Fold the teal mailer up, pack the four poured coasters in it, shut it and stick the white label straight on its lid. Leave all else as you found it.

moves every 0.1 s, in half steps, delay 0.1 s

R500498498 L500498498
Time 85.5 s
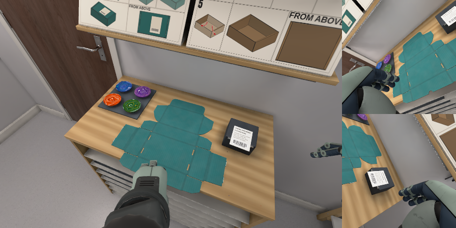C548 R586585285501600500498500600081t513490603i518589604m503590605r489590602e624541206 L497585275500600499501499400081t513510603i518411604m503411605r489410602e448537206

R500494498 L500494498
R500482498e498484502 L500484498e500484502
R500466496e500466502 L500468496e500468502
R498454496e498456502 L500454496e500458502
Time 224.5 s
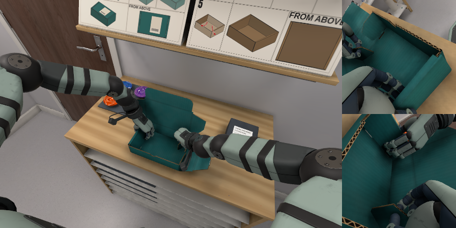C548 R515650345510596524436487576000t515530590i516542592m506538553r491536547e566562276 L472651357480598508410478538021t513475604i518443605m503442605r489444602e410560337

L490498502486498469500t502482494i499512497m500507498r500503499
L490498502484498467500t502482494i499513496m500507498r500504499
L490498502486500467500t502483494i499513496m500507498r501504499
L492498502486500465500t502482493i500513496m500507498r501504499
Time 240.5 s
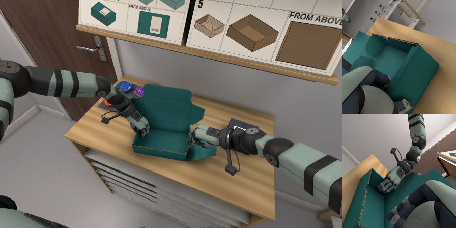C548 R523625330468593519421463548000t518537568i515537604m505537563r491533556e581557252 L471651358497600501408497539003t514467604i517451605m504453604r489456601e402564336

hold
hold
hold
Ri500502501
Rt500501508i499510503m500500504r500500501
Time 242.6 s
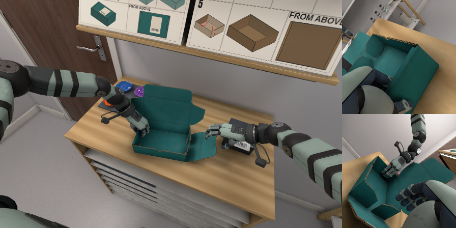C548 R549632336467593514414464537054t513507605i517574605m503574606r489574602e579563259 L471651357497600501408497539003t513467604i517451605m501454604r489456602e402564336

R571534519502484500500i500501500m500499500r500496500 Lr501506498
R539554514502484508500t500509500i500498500m500501500
R504570510505482516500t500501500i500498500m500498500r500499500
R494558506505488512500i500497500r500499500 Lr501503498
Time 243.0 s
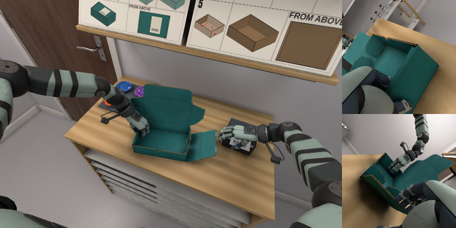C548 R558642339460591511413458525044t521516605i517571605m503572605r490571602e572581269 L471650357497600501408497539003t513467604i517451605m501454604r489456602e402564336

R496530506504496506500t491492500
Rt490492499
R502508506t489493499 Lt499464477r501506498
Rt488493499
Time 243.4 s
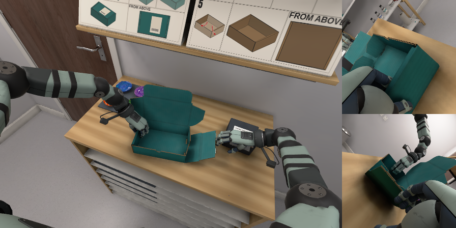C548 R557645339458590512413457524047t520510605i517570605m503570605r490570602e570585270 L470650357497600501408497539003t513467604i517451605m501453604r489456602e402565336

R494508508498494502500t487494499
R481510513498490504500t486494499 Lr501504498
R465498518503488514500t486496498
R455482522505486524500t485499498
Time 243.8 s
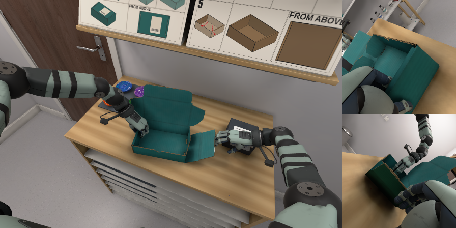C548 R554645339456589511413455522054t517504604i517570605m503570605r490570602e568586272 L471650356497600501408497540003t512467604i517451605m501453604r489456602e402565336

R449474523505486530500t485502498
R445468515506492532500t491502499 Lr501506497
R436470503505496530500t502503501m501500500
R432476499505498528500t508503502
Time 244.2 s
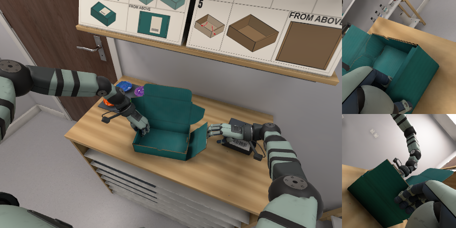C548 R542640345438578512424437515051t503506603i517570605m503570605r490570602e565591274 L471651358497600501408497539003t512468604i517451605m501454604r489456602e401564336

R432490503505498526500t509503502
R432504509505500522500t506502501
R438514511t503501500
R446518509500500498500
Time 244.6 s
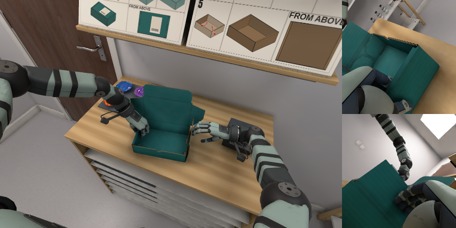C548 R528640346427567514434426513048t512509605i517569605m504570605r490570602e562597274 L471651357497600501408497539003t512468604i517451605m501454604r489456602e402564336

R458516504497500488500m499500500
R470514501497500482500
R480512501495500480500 Lt498464477m503511494
R482512501495500478500m500502501
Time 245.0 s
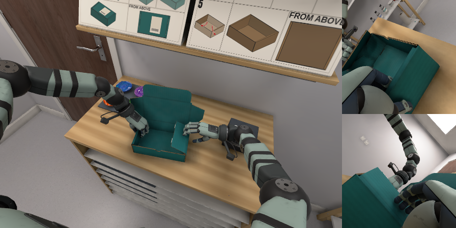C548 R522643348435575512427433514048t513509604i517569605m503568604r490570602e562593276 L470651357497600501408497539003t512468604i517451605m502453604r489456602e401564336

R484510501495500476500m500502501
R486508499495500476500m500502501
R488506499497500478500
R488506499497500480500
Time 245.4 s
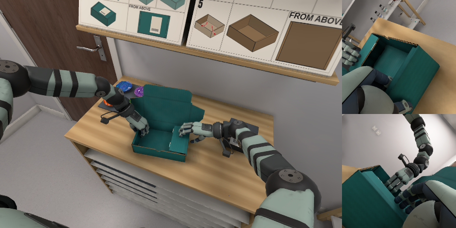C548 R519645348447584510417447516049t513509604i517570605m503571605r490570602e563585278 L471651357497600501408497539003t512468604i517451605m503453604r489456602e401564336

R492504498497500484500
Rm500499500
hold
hold
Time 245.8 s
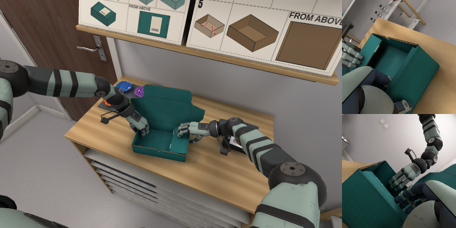C548 R519646348453588509414453517049t513509604i517570605m503571606r490570602e563582279 L471651357497600501408497539003t512468604i517451605m503453604r489456602e402564336

R498496498497500486500t500503500r500498500
R496494498495500472500t500505500r500495500
R494492498492500464500
R494494498492500464500i500498500m500499500e481450519
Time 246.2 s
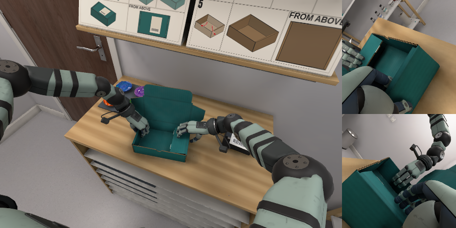C548 R519646348468595505407468518046t513513605i517570605m503571605r490566602e561573281 L471651357497600501408497539003t512468604i517451605m503453604r489456602e402564336

R496494498492500464500t500505500i500496500m500497500
R496494498492500466500r500499500
R496494500494500466500
R498496498494500464500t500506499i500494499m500495499r500499500
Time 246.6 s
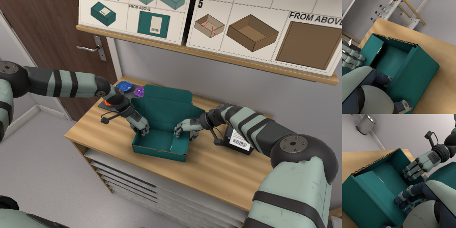C548 R519645348493600500402493519040t513516605i517567605m503570606r490565602e556562285 L471650357497600501408497539003t512468604i517451605m503453605r489456602e401565336

R498496498492500462500t500507498i500494499m500494499r500496500
R496500498492500462500t500508498i500493499m500493499
R494502498492500462500t501508498i500493499m500494499r500496500
R494500498492500460500t501509498i500493499
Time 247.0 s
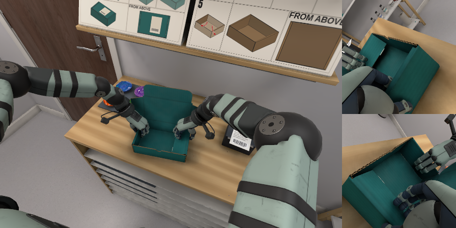C548 R519645348520598495404521519032t513520604i517563605m503566605r490561602e545554289 L471651357497600501408497539003t512468604i517451605m503453604r489456602e401565336

R494500498492500460500t501510498i500493499m500495499r500498500
R494498500494500464500t500507499i500495500m500497500r500498500
R496498498497500478500t500503499i500498500
R498498498t500501500i500499500m500500501
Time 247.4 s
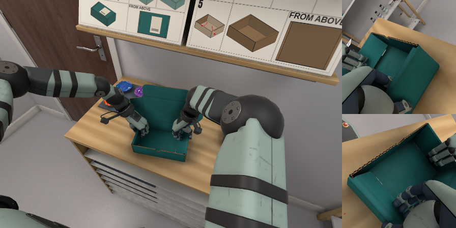C548 R519645348543590490412544517028t513521604i518560605m503562604r490559602e532550293 L470651357497600501408497539003t512468604i517451605m503453604r489456602e401565336

R502500496500500498500t500501500i500501500
R502500496t500500501
Rt500499500m500501500
Ri500501500
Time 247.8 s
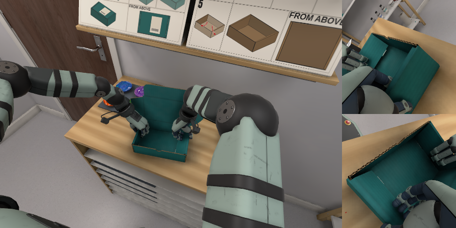C548 R519645348544589490412545517032t513518605i518561605m503563605r490559602e531550293 L471651357497600501408497539003t512468604i517451605m503453604r489456602e401565336

R500504498500500502500t500504499i500499500m500499500
R506520496503500512500t501510498i500496500m500498500
R510536494505500522500t501519495i500491498m500496499
R512544493505500530500t502524493i500489498m500495499
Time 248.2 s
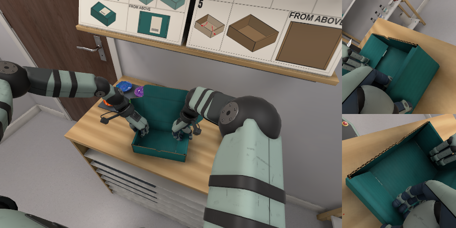C548 R519648348536593492409537518026t513521604i518558604m503561604r490559602e536553293 L470651357497600501408497539003t512468604i517451605m503453604r489456602e401565336

R510538496505500530500t501518494i500493498m500496499
R506526494503500518500t501514496i500495499m500497500r500497500
Rt501510498i499497500m500499501
Rt500508499i500498501m500500501
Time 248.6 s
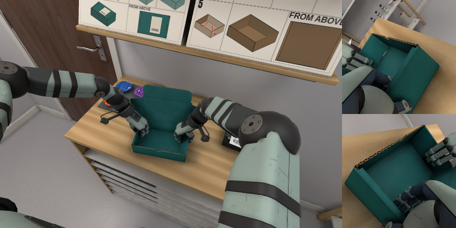C548 R519651348522597495405523519022t513523603i518556604m503558604r490557602e543558291 L470651357497600501408497539003t512468604i517451605m503453604r489456602e401565336

Rt500505499i500500501r500499500
R506512494498500500500t501513497i500496500m500498500r500499500
R510510492500500504500t503526489i499488496m500494498r500497499
R514510491501500512500t503530487i499485495m500493497r500496499
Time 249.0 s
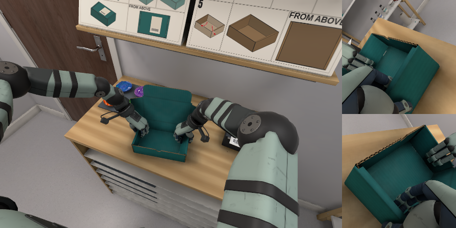C548 R519652348521598495404521519023t513523604i518557604m503559605r490557602e544559291 L470651357497600501408497539003t512468604i517451605m503453604r489456602e401565336

R518508491503500522500t504531486i499483494m501490497
R518506491506500532500i500482494
R516506491506500536500t504528487i500481494m501490497r501495499
R512504491506500538500i500481493m500491497r501494498
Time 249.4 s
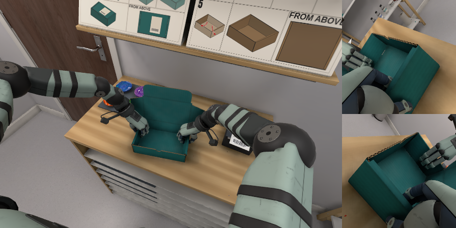C548 R522653348500600499402500519004t514536600i517552603m504553603r490554601e553565287 L470651357497600501408497539003t512468604i517451605m503453604r489456602e401565336

R506502494508500538500t503521489i499481492m500493498r500496499
R504500494508500532500t503522489i500480492m500492498
R504500496t503523488i501479491m500492497
Rt505524487i504478490m500491496r500496499
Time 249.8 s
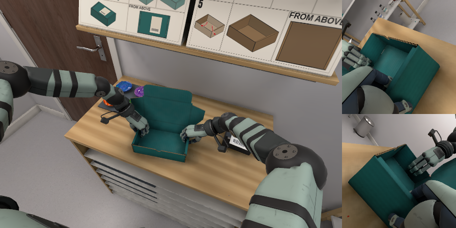C548 R523653347480598503404479518003t512536600i513551604m503552604r489553602e559573283 L471650357497600501408497539003t512468604i517451605m503453604r489456602e401565336

R498500498500502502500
R498500498500502496500
R496500498497500484500
R494500498495500472500t505524486m501490495r501495498
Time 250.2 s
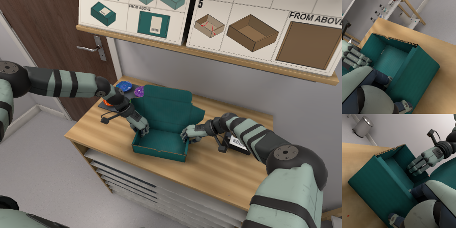C548 R523653348484599502403484519003t513536601i515551604m503552604r489553602e558571284 L471651357497600501408497539003t512468604i517451605m503453604r489456602e401565336

R492502498494498468500
R494502498495496472500e471478519
R496502498497498484500
hold
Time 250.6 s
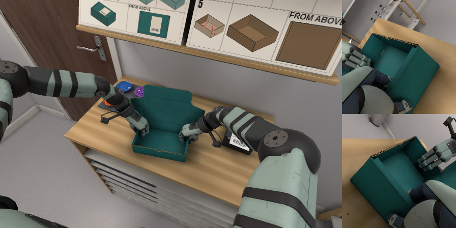C548 R522653348502600499401502517004t513535601i515550604m504551603r490551601e553565287 L471650357497600501408497539003t512468604i517451605m503453604r489456602e401564336

Rt504527485m500492497r500498500
hold
Lt498477489i500515493m500506497r501504498
Lt499496498i500503499m500501499r500501500
R502504496i501478489m500492496r500496499 Lt500501500i500499500m500499500r500499500
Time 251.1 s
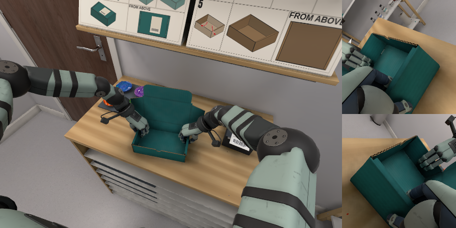C548 R522652348503600499402503517004t513535602i515550604m504551603r490551601e553565287 L471651357497600501408497539004t513469604i517451605m503453605r489456602e401564336

L500498498
Lt499500500i500499500m500499500r500498500
Li500499500m500499500
Rt503527484i499479489 Lt499503499i500496500m500496500r500496500
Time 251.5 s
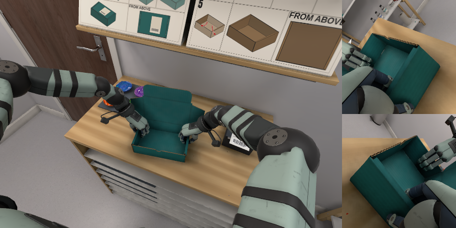C548 R522652348503600499402503517004t513535602i518550604m503551603r490551602e553564287 L471651357497600501408497539008t513471604i517449605m503451605r489454602e401564336

Lt500509499i500491500m500492500r500490500
Lt500513500i501487500m500489501
Lt500510500i501490500r500488500
Li501496500
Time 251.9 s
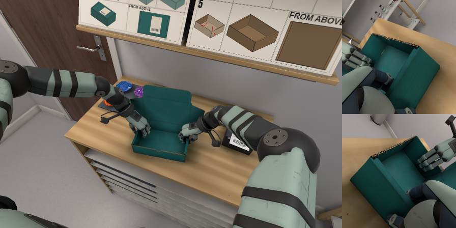C548 R522652348503600499401503517004t513535602i516550604m503551603r489551602e553564287 L471650357497600501408497539030t512481604i517437605m503441605r489444602e401564336

Lt500501500i500501500
Li500503500
Li500502500
Rt503526485i500478489
L500498498
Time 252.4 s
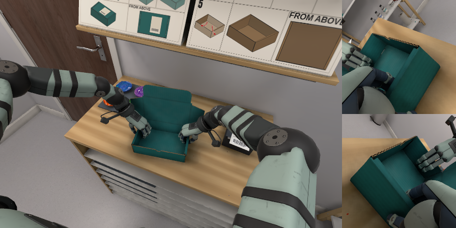C548 R522652348503600499401503517004t513535602i516550604m503551603r489551602e553564287 L471650357497600501408497539031t512482604i518439605m503440606r489439602e401564336

L500496498
hold
Ri498480489
L502498498
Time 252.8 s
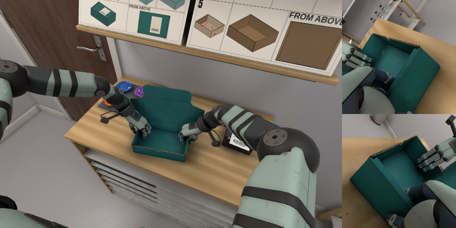C548 R522652348503600499402503517004t513535602i518550604m503551603r489551602e553564287 L471650357497600501408497539031t512482604i518439605m503440606r489439602e401564336

L502488498
L502466498
L500448498
L500440498
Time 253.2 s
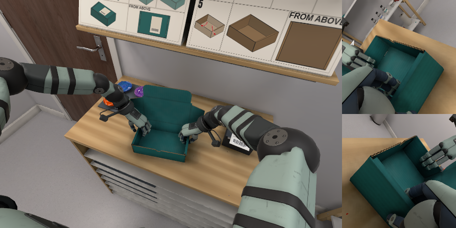C548 R522652348503600499402503517004t513535602i518550604m503551603r489551602e553564287 L471644357497600501408497539031t512482604i518439605m503440606r489439602e400560335

L506442494500496498500
L517448487500488494500
L527458481500478490500
L533476476501472486500
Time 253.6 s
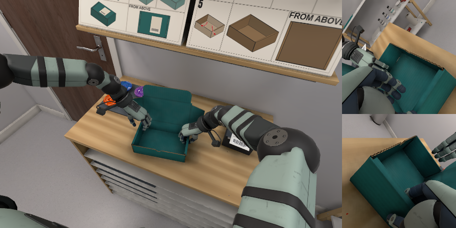C548 R522652348503600499402503517004t513535602i518550604m503551603r489551602e553564287 L474633355501600501405501531031t512482604i518439605m503440606r489439602e396556334

L537490474501470484500e474526497
Rt502525486i498479490 L539496472499468484500
L539496472499468484500
L539496470501468484500
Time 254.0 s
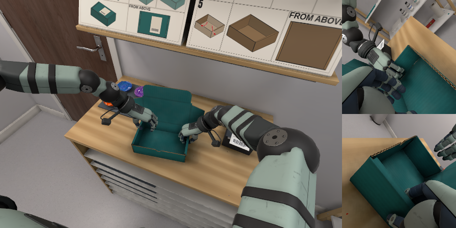C548 R522652348503600499402503517004t513534602i518550604m503551603r489551602e553565287 L482632350512599502401512509031t512482604i518439605m503440606r489439602e391561333

L537494472501468484500
L537496472499468484500
L539494472499468484500
L539496470501470484500
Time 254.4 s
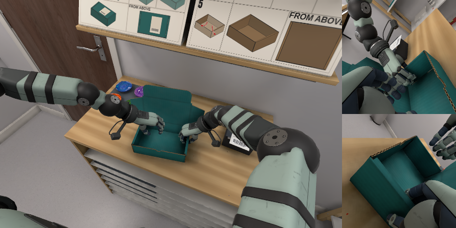C548 R522652348503600499402503517004t513534602i518550604m503551603r489551602e553565287 L490631344522597506404523485031t512482604i518439605m503440606r489439602e390564333

L539496470501468484500
L537496472501468484500e525530511
L533494476501474486500
Ri499478489m501491496r500496498 L517498485500486492500
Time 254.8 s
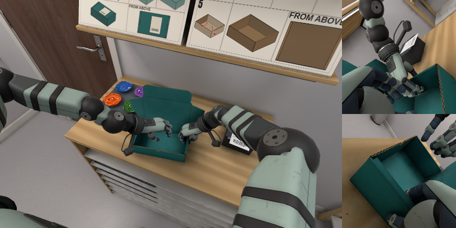C548 R522652348503600499402503517004t513535602i518550604m503551603r489551602e553564287 L498630339531594512413534465031t512482604i518439605m503440606r489439602e395569335

L506498494500496498500
hold
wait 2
Rt502524487i500478488
L500500500
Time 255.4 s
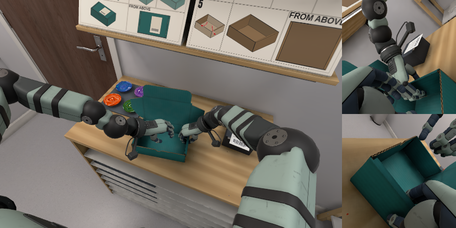C548 R522652348503600499401503517004t513534602i517550604m504551603r489551601e553564287 L499630339532594513414534463031t512482604i518439605m503440606r489439602e396569335

hold
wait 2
Lt508496501i500493501m500497500
Lt530483496i501480499m500486502r500492501
Lt543465485i503459491m500457498r499477501
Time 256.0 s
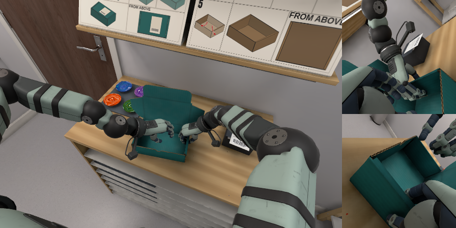C548 R522652348503600499402503517004t513534602i518550604m504550603r489550601e553564287 L499630339532594513414534463032t516481605i518436606m503438606r489439602e396569335

Lt537451470i504453481m500442486r497452490
Lt509445462i504460477m501447477r497451482
Lt492458468i502479484r497464480
Lt489476481i501494495m501491493r499489492
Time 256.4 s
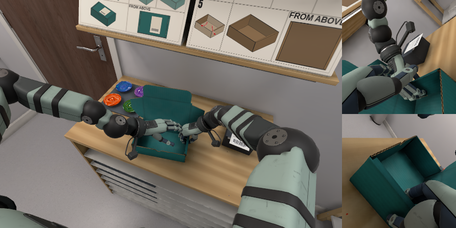C548 R522652348503600499402503517004t513534602i518550604m504550603r489550601e553564287 L499630339532594513414534463034t558428574i522385587m503378592r486389592e396569335

Lt492493495i498507507m500504504r500498498
Lt497509506i493527519m499532518r501513509
Lt493522512i492554523m500572508r503550513
Lt485533510i494562515m501581478r505578490
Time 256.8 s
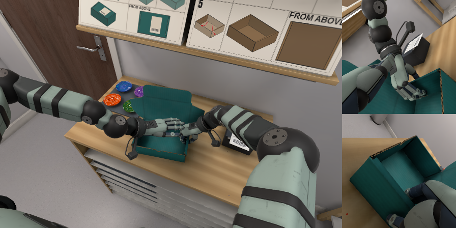C548 R522652348503600499402503517004t513534602i518550604m504550603r489550601e553564287 L499630339532594513414534463011t547417567i518396597m503390600r486389592e396569335

Lt474539500i498551504m502559461r505568463
Lt479529495i501531497r503537459
Lt485520495m501505486
Lt494508498i500505499m500502494
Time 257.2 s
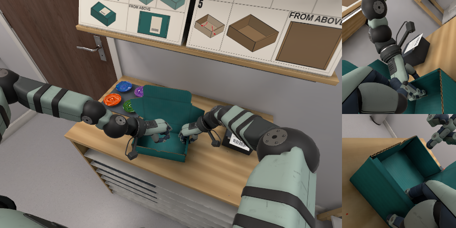C548 R522652348503600499402503517004t513534602i518550604m504550603r489550601e553564287 L499630339532594513414534463000t524457570i514455606m505463568r491466562e396569335

L504500498i500504499m500500496r500500495
L528502491t498502499
L559504483
L577506480502500500500
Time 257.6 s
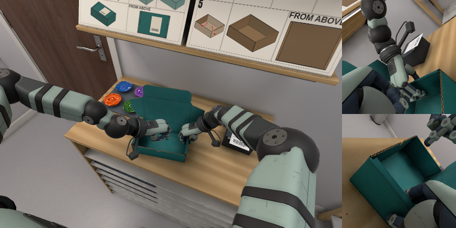C548 R522652348503600499402503517004t513534602i518550604m504550603r489550601e553564287 L503630338532594513414534463000t519462568i514459605m505463563r491466556e402569336

L579506480502498500500
L561518483
L541532488e546528502
L520534493e522534499
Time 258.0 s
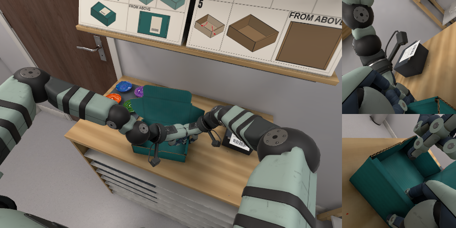C548 R522652348502600499402503517004t513534602i518550604m504550603r489550601e553564287 L517634335531594514414534463000t518463568i514460605m505463563r491466556e417572337

R500504496 L504524496
L496520498
L494522498
L492522500
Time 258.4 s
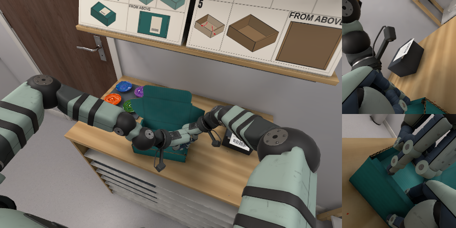C548 R522652348503600499402503517004t513534602i518550604m504550603r489550601e553564287 L519639334532594514414535463000t518463568i514460605m505463563r491466556e418576337

L488528501
R500504496498500500500 L488530501500500504500
Rt502525487m500491495r501497499
hold
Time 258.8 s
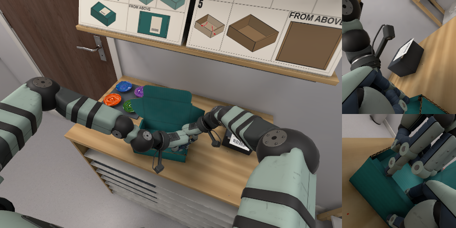C548 R522652348503600499402503518004t513534602i518550604m504550603r489550601e552565287 L518640334534593514415537463000t518463568i514458605m505463563r491466556e417577337

hold
Rt501516493i499486494m500494497r500498499 Li501503499
Rt500503499i500498499m500499500r500499500
Rt500499500i500501500m500501500r500501500 Li501504499
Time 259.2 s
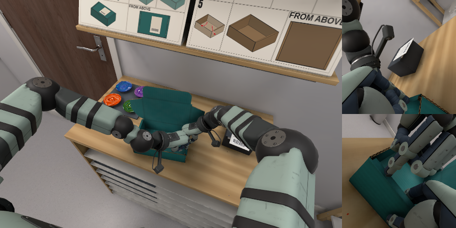C548 R522652348503600499402503518004t513534602i518550604m504550603r490551601e552565287 L518640334534593514415537463000t518463568i514458605m505463563r491466556e417577337

Rr500501500
Ri500501500m500501500r500501500
Rt500500499m500501500r500502500 L494528502i500505498
Rt500499500i500501500m500502500
